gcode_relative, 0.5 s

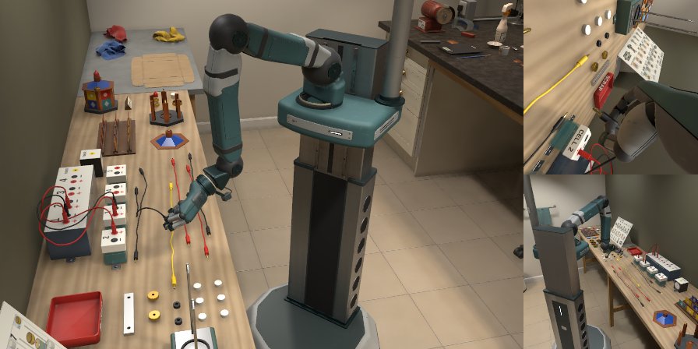R 538 -202 125, 40 -76 -51, 87 50 -6, 0, tips 18 38 104, 18 58 107, 6 45 63. Base. Camera 1353 645 947, -72 -47 -50, -55 83 1

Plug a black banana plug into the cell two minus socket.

G91 G1 X46.9 Y-76.7 Z14.0 A-18.7 B0.2 C2.6 S0.0
